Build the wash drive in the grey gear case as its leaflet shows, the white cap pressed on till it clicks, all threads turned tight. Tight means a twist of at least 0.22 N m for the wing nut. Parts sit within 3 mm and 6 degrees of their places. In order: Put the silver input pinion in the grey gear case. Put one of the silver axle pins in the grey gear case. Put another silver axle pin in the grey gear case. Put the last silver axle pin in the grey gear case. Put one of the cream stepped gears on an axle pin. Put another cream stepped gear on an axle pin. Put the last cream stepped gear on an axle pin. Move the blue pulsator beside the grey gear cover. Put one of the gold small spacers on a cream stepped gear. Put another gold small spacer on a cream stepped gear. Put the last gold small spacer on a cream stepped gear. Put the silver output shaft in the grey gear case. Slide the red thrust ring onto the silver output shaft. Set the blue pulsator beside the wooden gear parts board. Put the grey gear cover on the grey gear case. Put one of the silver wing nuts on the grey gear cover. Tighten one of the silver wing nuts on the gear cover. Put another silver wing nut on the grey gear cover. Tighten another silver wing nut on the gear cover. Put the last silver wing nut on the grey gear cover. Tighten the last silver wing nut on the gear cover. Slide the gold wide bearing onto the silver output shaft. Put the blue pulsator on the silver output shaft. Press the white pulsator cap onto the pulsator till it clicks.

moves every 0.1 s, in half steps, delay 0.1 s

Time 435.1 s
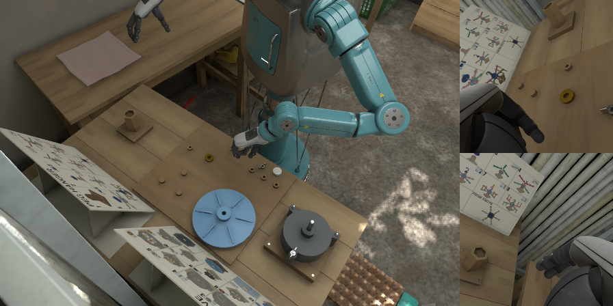C554 R433666491500600500412500453096t515488623i521606624m504606625e445606575 L510720405498600499600502503013t515473624i515433625m506457574e608672400

L470532577502536501500
L472534571502534501500
L478534555502524501500
L486530535502514501500
L494518516502508501500
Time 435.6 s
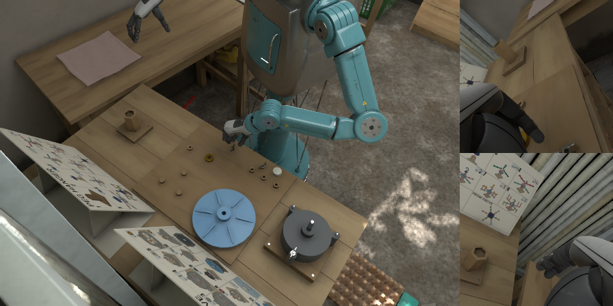C554 R433666491500600500412500453096t515488623i521606624m504606625e445606575 L503729424497600501596503473013t515473624i515433625m506457574e598681402

hold
L500500500500500500500
hold
hold
L503516497
L504530495
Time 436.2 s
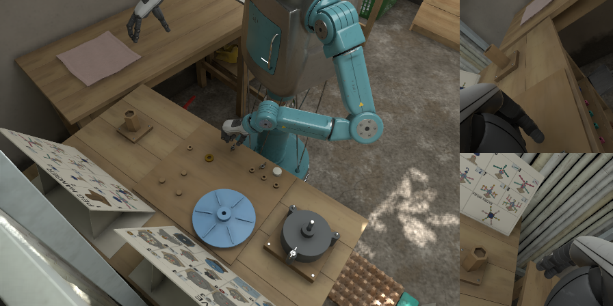C554 R433666491500600500412500453096t515488623i521606624m504606625e445606575 L502731426497600501595503470013t515473624i515433625m506457574e596683403

L503534497
L501528498
L500516500
hold
hold
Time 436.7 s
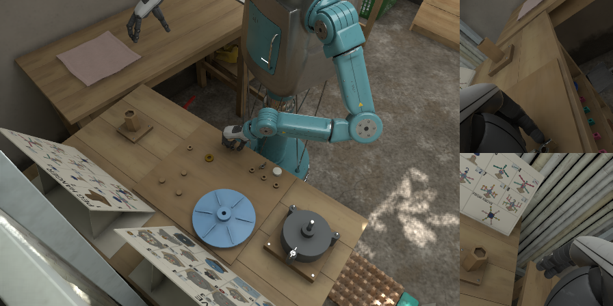C554 R433666491500600500412500453096t515488623i521606624m504606625e445606575 L503738425497600501595503470013t515473624i515433625m506457574e597684405

Lt500498500i500503500
Lt500495500i500505500
Li500505500
Lt500495500i500505500
Lt500496500i501506500
Lt500496500i501506500
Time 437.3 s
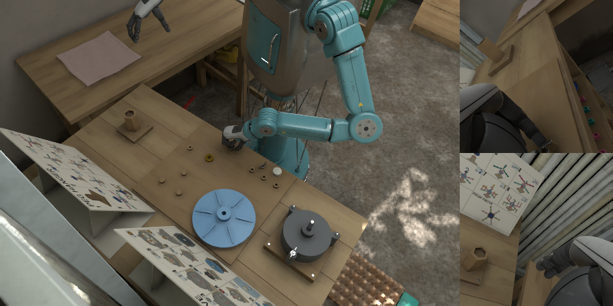C554 R433666491500600500412500453096t515488623i521606624m504606625e445606575 L503738425497600501595503470005t515468624i516439626m506457574e597684405

Lt500498500i500502500
Lt500496498i500504498m500500499
Lt501492497i501508497m500500497
Lt501489496i502510496
Lm500500497
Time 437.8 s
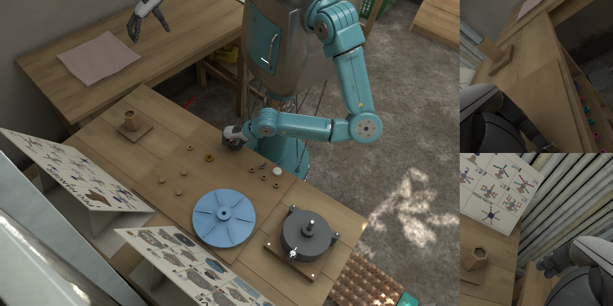C554 R433666491500600500412500453096t515488623i521606624m504606625e445606575 L503738425497600501595503470002t515467624i516442625m506457573e597684405

Lm500500497
Lm500500497
Lt501491498m500500497
hold
L500496500m500500497
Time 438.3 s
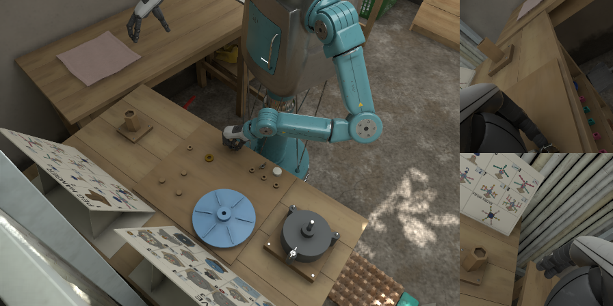C554 R433666491500600500412500453096t515488623i521606624m504606625e445606575 L503738425497600501595503470002t515466624i517442625m506457568e597684405

L500478500
L502456494t502490497m500500497
L520448467500506500500
L540450437500512500500m500499498
L552456419500514500500e542392441
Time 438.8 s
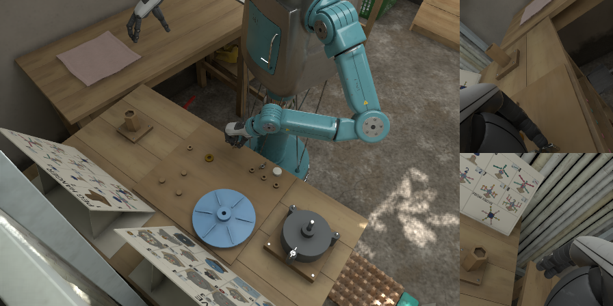C554 R432666491500600500412500453096t515488623i521606624m504606625e445606575 L506729421497600501594503467002t515466624i517442625m506456565e599679400

L556460414501514498500e538380448
L551466420501510498500t502490497m500499498
L545472428500508500500e522402477
L545474428500506500500e533460507
L551472417500506500500
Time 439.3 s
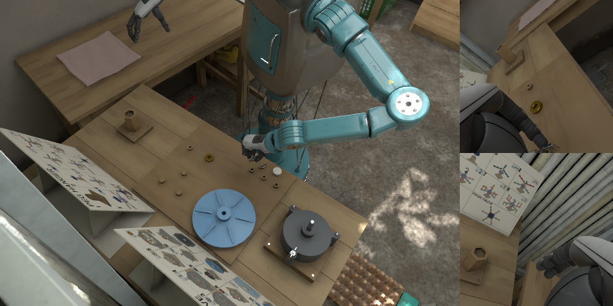C554 R433666491500600500412500452096t515488623i521606624m504606625e445606575 L519720399497600501590503457003t515466624i517442625m506455562e607649388

L559472411
L561472408501504498500
L561474408500504497500
L560476407
L559482411e498494496
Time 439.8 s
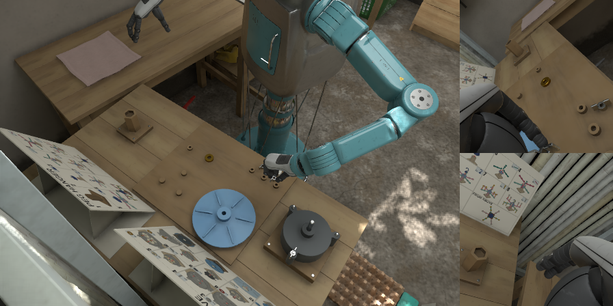C554 R433666491500600500412500453096t515488623i521606624m504606625e445606575 L534712375497600501589504454003t515466624i517442625m506455562e616653395

L554488417
L545496431
L532508449
L522514471
L509510489
